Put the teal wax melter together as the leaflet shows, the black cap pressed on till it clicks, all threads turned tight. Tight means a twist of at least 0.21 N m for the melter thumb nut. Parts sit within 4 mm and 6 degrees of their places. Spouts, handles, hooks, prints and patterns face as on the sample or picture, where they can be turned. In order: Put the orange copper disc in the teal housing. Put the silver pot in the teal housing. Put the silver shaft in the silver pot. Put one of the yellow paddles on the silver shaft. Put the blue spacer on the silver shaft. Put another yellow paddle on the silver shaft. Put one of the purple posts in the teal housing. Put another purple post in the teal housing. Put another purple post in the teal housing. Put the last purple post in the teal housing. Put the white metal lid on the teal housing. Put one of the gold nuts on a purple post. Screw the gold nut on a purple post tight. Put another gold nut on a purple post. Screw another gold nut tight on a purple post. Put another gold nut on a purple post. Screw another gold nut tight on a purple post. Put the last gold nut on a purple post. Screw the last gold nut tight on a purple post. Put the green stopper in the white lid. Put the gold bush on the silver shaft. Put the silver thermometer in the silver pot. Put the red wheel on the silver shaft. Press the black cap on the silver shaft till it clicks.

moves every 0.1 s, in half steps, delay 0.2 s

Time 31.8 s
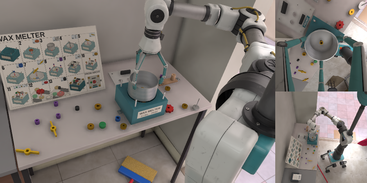C539 R526648447500600500544500410118t500436699i558533700m443534700e614580458

R500510497
R500506497
hold
hold
hold
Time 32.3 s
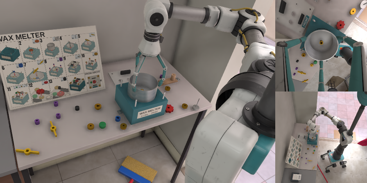C539 R526651447500600500544500410118t500436699i558533700m443534700e614581458

R500510497
R500526497e504504499
R500540497e504508499
R499544496e504510499
R499542496
R499540496t500513500i482489500m517490500
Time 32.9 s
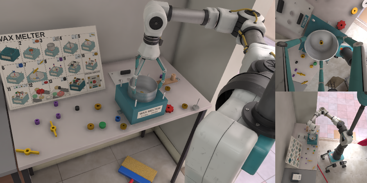C539 R526655447500600500544500410118t500436699i558533700m443534700e614582458

R500528497t500504500i494496500m506497500
Rt500499500i501500500m499500500
Rt500499500i501501500m499501500
Rt500498500i501501500m499501500
Rt500498500i502501500m498501500
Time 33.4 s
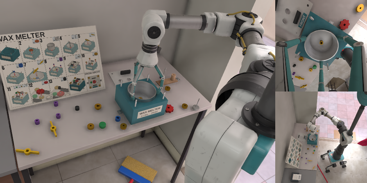C539 R526663447500600500544500410121t500435699i559534700m442534700e614584458

Rt500493500i505503500m495502500
Ri506503500
Ri505503500m498501500
Ri503502500
hold
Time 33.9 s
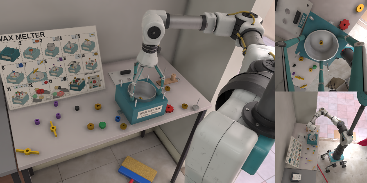C539 R526663447500600500544500410135t500427699i565537700m437537700e614584458

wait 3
R502484499
R503468500i500500499
R507452507500504500500i498499500
R512444513500506500500t500503500m502499500
R521446529500510500500t500509500i494496500m507496500
R528452542500510500500t500513500i490494500m510494500
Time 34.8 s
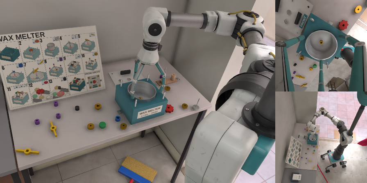C539 R526659447500600500544500410135t500427699i566538699m437537700e615583458

R537464552500512500500t500513500i490494500m510494500
R541476560502510499500t500512500i489494500m510494500
R546486563502512499500t500512500i489494500m510494500
R546492563502510499500t500512500i489494500m510494500
R546496563500512500500t500512500i489494500m510494500
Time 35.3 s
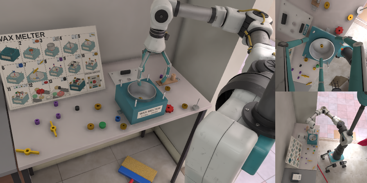C539 R531651455500600500538500407108t500442699i555532699m448530700e621581456

R544498564500510500500t500512500i490494500m510494500
R544498564500510500500t500512500i490494500m510494500
R544498564502512499500t500512500i490494500m510494500
R546498563502512499500t500512500i490494500m511494500
R546498563502512499500t500512500i490494500m511494500
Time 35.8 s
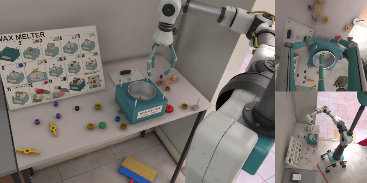C539 R542650470500600499530500405065t500465699i536521699m466520700e629581453

R546500563500510500500t500510500i490494500m511494500
R544502562501510502500t500505500i490494500m505497500
R541506557501510502500t500502500i496498500m505497500
R535512549502510499500i496498500
R526518536t500504499i496498499m505497499
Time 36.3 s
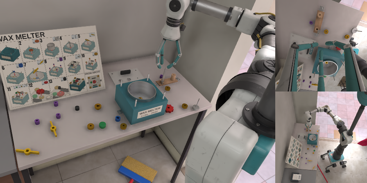C539 R550650483500600499523499403031t500481699i521512699m481511700e634582451

R516520523502504499500t500509497i490494496m510494496
R510516510t500501500i499499500m501499500
Rt500496501m497502501
R502500499m495503502
Rt500498501
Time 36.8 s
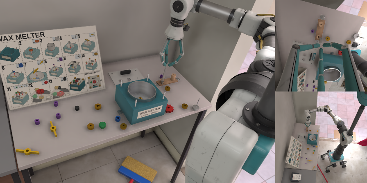C539 R556654492500600500518500402011t500488698i511506697m490506697e635582450

hold
hold
R500518500e497500502
R498540501e498500501
R498552501500498500500
R498550501
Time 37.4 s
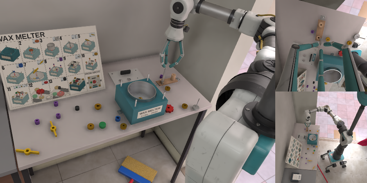C539 R557655492500600500518500402021t500483700i515508699m485509699e636582450

R500534497
hold
hold
Rt500503500i498499500m502499500
Rt500506500i496498500m504498500
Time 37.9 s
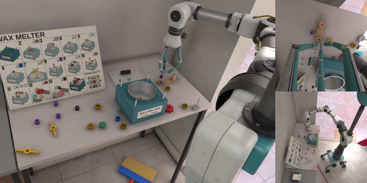C539 R556665493500600500518500402021t500483700i515508699m485509699e635583451

hold
Rt500506500i496498500m504498500
Rt500506500i496498500m504497500
Rt500506500i496498500
Rt500501500i499500500m500499500
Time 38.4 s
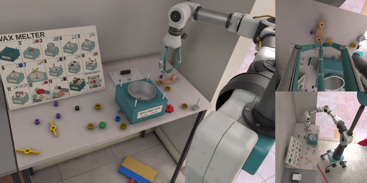C539 R556665493500600500518500402009t500491700i510506699m490506699e635583450

Rt500504498i493496497m507497497
Rt500509496i487492494m514493494
Rt500513494i483490492m517491492
Ri484492493
Rt500510496
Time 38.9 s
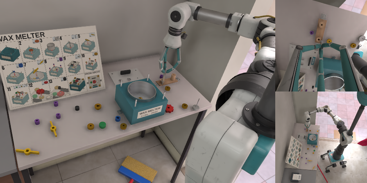C539 R556665493500600500518500402002t500495699i508504699m492504699e635583450

Ri483494494
Rt500508497i483494493m516492493
hold
hold
R496470491500496500500
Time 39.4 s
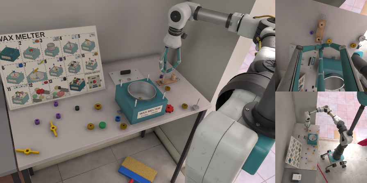C539 R556665493500600500518500402000t500497698i508504698m492503698e635583450

R489444481502494499500
R475418462502490499500m517494493
R461406442500486497500
R449406423500484497500
R441410412502484496500
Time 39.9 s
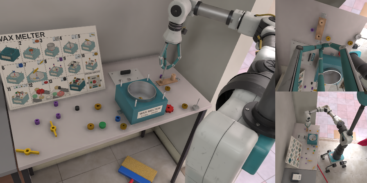C539 R554656489500600501522500402000t500497698i508504698m492503698e635582451

R439418406501484494500i482495493m518494493
R437422402501482494500
R433432400499482496500e444476521
R431444397499482496500
R429472391499484496500
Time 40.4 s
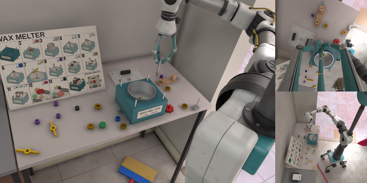C539 R542639472503600502534501406000t500498697i508504698m492503698e627579454

R430500393499484496500
R438540404499484496500
R452572424499484496500
R468584449499488498500t500506498i481494493m519494493
R483580470499492498500
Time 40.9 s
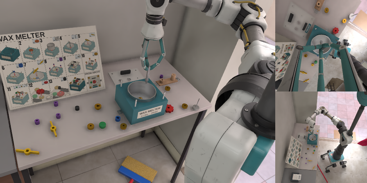C539 R528638451506600503545500411000t500498697i508504698m492503698e612576458

R493552487
hold
R500506497501498502500i481495492m519495492
hold
hold
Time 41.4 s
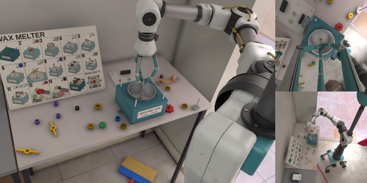C539 R525650446508600502549498413000t500497698i508504699m492503699e607580459

hold
R500500497
R500502497497500500500t500505498
R500506497
R499506498497502500500
R499508498
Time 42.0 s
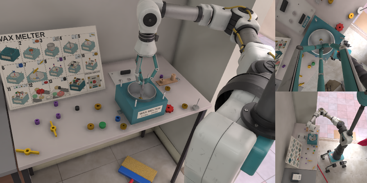C539 R525651446507600503550499413000t500497698i508504698m492504698e607580459

R500508497e502498499
R500510497
R500510497m520495492
R500510497
R500510497i481496492m519496492
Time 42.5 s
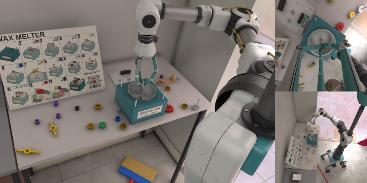C539 R525653446507600501549498413000t500497698i508504698m492504698e607581459

R500510497
R499510496t500504498
R499510496t500504499
R499510496
R500506497
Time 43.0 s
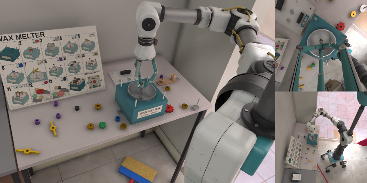C539 R525656446507600501549498413001t500497698i508505698m492504698e607581459

hold
R500500497
hold
Rm520496492
hold
Rt500503499i485497495m515497495
